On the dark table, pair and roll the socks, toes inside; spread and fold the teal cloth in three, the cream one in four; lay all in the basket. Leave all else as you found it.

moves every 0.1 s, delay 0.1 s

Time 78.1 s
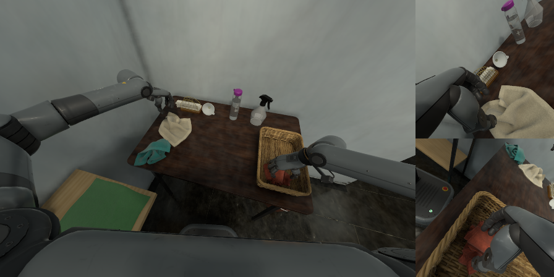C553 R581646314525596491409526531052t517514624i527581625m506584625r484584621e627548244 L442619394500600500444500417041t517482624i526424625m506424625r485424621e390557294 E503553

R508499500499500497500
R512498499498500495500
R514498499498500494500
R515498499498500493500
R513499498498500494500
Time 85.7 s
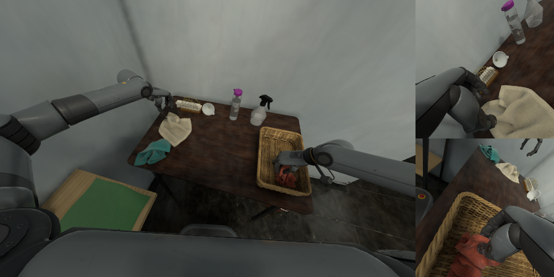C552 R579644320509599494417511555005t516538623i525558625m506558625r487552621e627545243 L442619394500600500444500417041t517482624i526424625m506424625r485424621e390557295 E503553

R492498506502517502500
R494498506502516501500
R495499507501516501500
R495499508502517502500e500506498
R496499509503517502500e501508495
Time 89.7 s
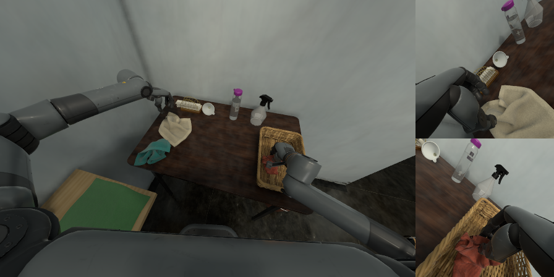C553 R575641334504598517522482596004t515538623i524558625m506558625r487552621e618584227 L442619394500600500444500417041t517482624i526424625m506424625r485424621e390556295 E503553

R496503486509500498500e493504478
R496505485510500498500e491505475
R497507484510500498500e487507473
R497508485509500498500e486507475
R496507487506500499500t503508498i499493498m500496499r500501500e489505481
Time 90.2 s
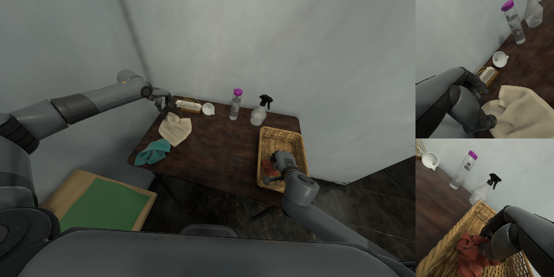C553 R573643327508594534521465591004t515538623i524558625m506558625r487552621e613587214 L442619394500600500444500417041t517482624i526424625m506424625r485424621e390556295 E503553

R497506490t502501499i500499499m500499499r499506500e494502488
R498503494499500500500t502496501i500502500m500502500r499508500e500498496
R499501496496500501500
R500500497494500502500t501493500i501506500m500506500r499507500
R500499497493500501500t501496500i500503500m500502500r500503500
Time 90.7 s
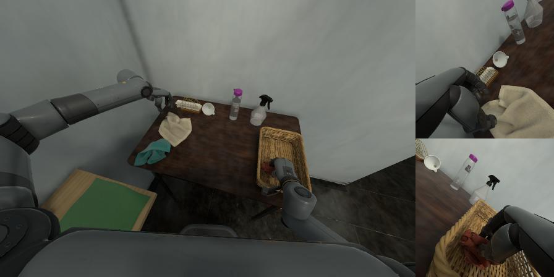C552 R572645322508593536521463590009t516534624i525560625m506560625r486559621e611588209 L442619394500600500444500417041t517482624i526424625m506424625r485424621e390556295 E503553

R499499498493500501500t500493500i501506500m500506500r499507500
R499500498493500502500t500498500i500502500m500502500r500502500
R499500497493500502500t500494500i501506500m500506500r499507500
R500499497493500501500t500499500i500501500m500501500r500502500
R500499498493500501500t500494500i501506500m500506500r499506500
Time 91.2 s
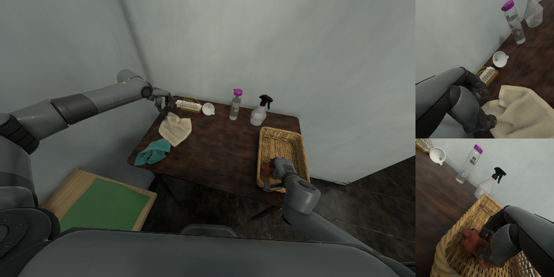C552 R572646320505597524522476594023t517527624i525566625m506566625r486566621e615584213 L442619394500600500444500417041t517482624i526424625m506424625r485424621e390556295 E503553

R499500498492500502500t500498500i500501500m500502500r500501500
R499500497490500502500t500493500i501506500m500507500r499506500
R499499496489500502500t500499500i500501500m500501500r500501500
R499496497489500502500t500494500i501506500m500506500r499506500
R499491498490500503500t500499500i500502500m500501500r500501500
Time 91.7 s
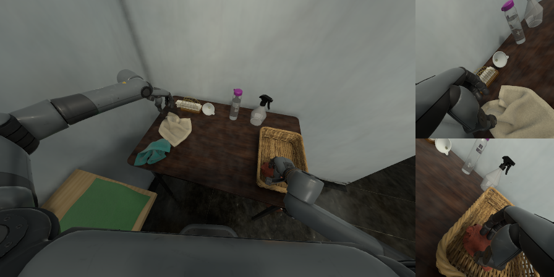C552 R571645318502600507522493597035t517521624i526572625m506573625r485573621e618581219 L442619394500600500444500417041t517482624i526424625m506424625r485424621e390556295 E503553

R500483501491499502500t500495500i500505500m500504500r500505500e510483516
R500476504493499501500e511480517
R500477504495499501500e508484512
R500481504497499501500m500501500e498506501
R500483505498499500500e483540489
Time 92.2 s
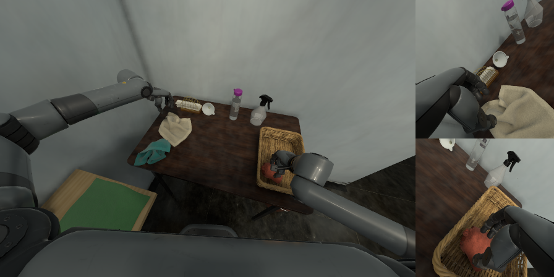C553 R571635318498600491521509597045t517516624i526577625m506577625r485578621e622574226 L442619394500600500444500417041t517482624i526424625m506424625r485424621e390556295 E503553

R501483504498499500500e463568485
R501482503497499500500e451574491
R501482503497499500500e453559503
R500488503e472531507
Re490510504
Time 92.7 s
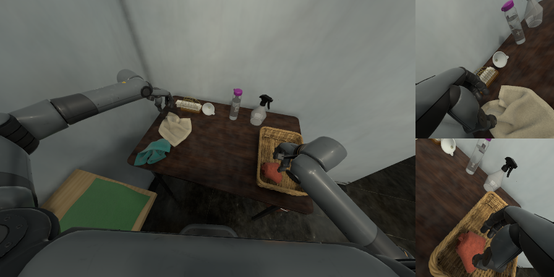C552 R571626320497599487519514597045t517516624i526578625m506577625r485578621e602604224 L442619394500600500444500417041t517482624i526424625m506424625r485424621e390556295 E503553

hold
hold
hold
L503504502
L508509505499500500500
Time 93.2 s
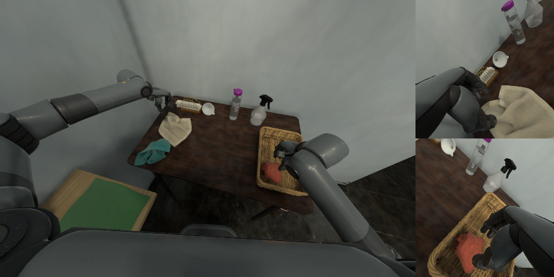C552 R571625320498599487519514597045t517516624i526578625m506577625r485578621e602605224 L442619394500600500444500417041t517482624i526424625m506424625r485424621e390556295 E503553

L514516510499500501500
L519522515499500501500
L525528518498499501500
L528532520498499501500
L529533521499499502500
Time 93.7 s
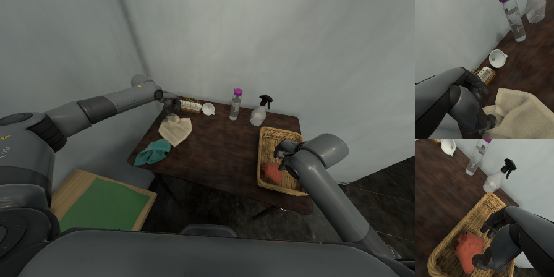C552 R571625320498599487519513597045t517516624i526578625m506577625r485578621e602604224 L452631402499600497444497417041t517482624i526424625m506424625r485424621e405565305 E503553

L528532520499499502500
L524530517499500501500
L518527514499500501500
L511524509
L506520504
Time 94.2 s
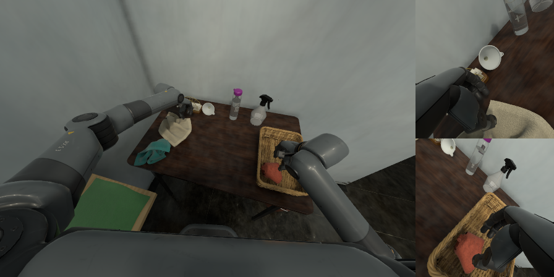C553 R571625320498599487519514597045t517516624i526578625m506577625r485578621e602604224 L464646410496600494445493417041t517482624i526424625m506424625r485424621e424572312 E503553

L502517502
L501515501
L500513500
L500510500
L500505500
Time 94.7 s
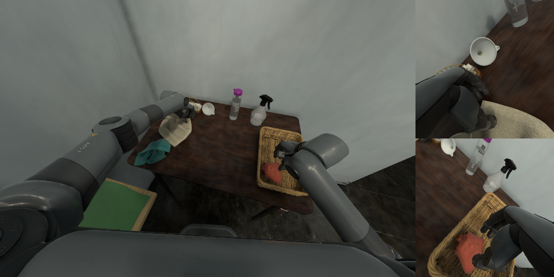C552 R571625320498599487519514597045t517516624i526578625m506577625r485578621e602604224 L466655412496600494445493417041t517482624i526424625m506424625r485424621e435576313 E503553

hold
Li500499500
R500500501 Li500499500
L498504498t500497500i500501500m500500501r500505500
L498504497t501492499i500504500m500501500r501506500
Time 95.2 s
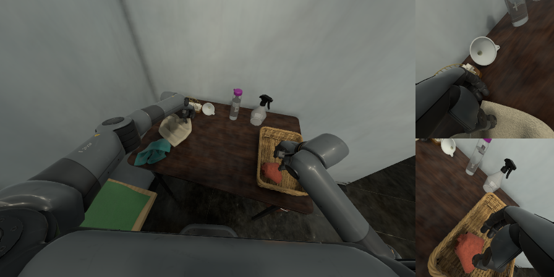C552 R571625320498599487519513597045t517516624i526578625m506577625r485578621e602604224 L466656412496600495445494417040t517482624i526425624m506425624r485424621e436576313 E503553

L498504497t501487498i499507499m500503499
L497504496t501487498i499507499m500504499r500503500
L497504495i499506499m500504499r500503500
L497504496t500494499i500505500m500504500r500503500
L497503497t500496499i500505499m500504500r500504500
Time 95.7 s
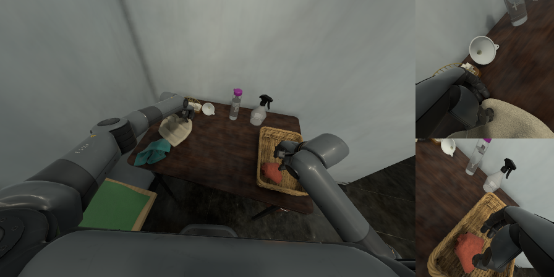C552 R571625320498599487519514597045t517516624i526578625m506577625r485578621e602604224 L465656411496600495445494417022t518469622i525432624m506429623r485431621e433577313 E503553

L497503496498499501500t500496499m500504500
L497503496t500496499i500504499m500503500r500503500
L497503496i500503500m500503500r500503500
L497503496
L497503497t500499500i500502500r500502500
